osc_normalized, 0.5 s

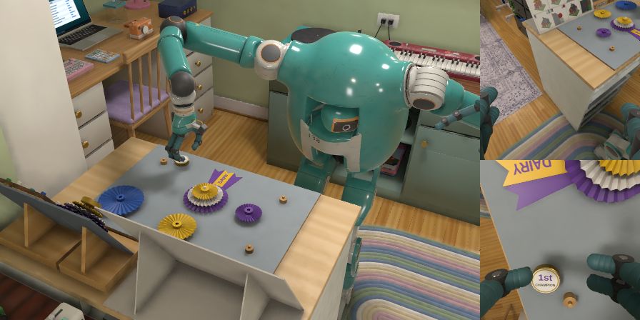R 394 -365 904, 1 0 -100, 99 -15 1, 52, tips 0 -35 132, 12 34 133, -12 34 133. L 233 364 1083, 64 -45 -63, -63 -78 -8, 126, tips 0 75 145, 12 -74 147, -12 -74 147. Base. Camera 1407 337 1747, -73 -37 -58, -46 89 0

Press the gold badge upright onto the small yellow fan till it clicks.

[-0.193, -0.238, -0.236, -0.003, -0.002, 0.131, 0.18, 0.000, 0.000, 0.000, 0.000, 0.000, 0.000, 0.000, 0.000, 0.000, 0.000, 0.000, 0.000, 0.000, 0.000, 0.000, -1.00, 0.000, 0.000, 0.000, 0.000, 0.000, 0.000, 0.000, 0.000, 0.000, 0.000, 0.000, 0.000]
